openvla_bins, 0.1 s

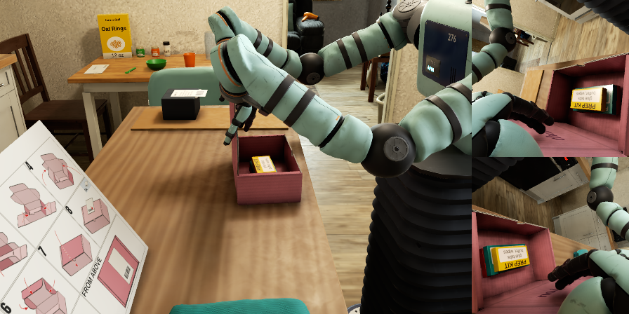R -11 -139 1077, -26 94 23, 54 34 -77, 74, tips 12 -3 105, 18 83 106, 3 83 105. L 2 -50 886, -29 79 54, -43 40 -81, 70, tips 13 2 105, 18 -81 106, 3 -81 105. Base. Camera 1363, -2 -90 -42

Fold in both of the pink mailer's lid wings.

129 128 128 128 142 135 213 128 131 128 128 126 128 128 125 128 128 128 128 127 114 121 191 128 122 129 128 132 129 128 128 128 128 128 128
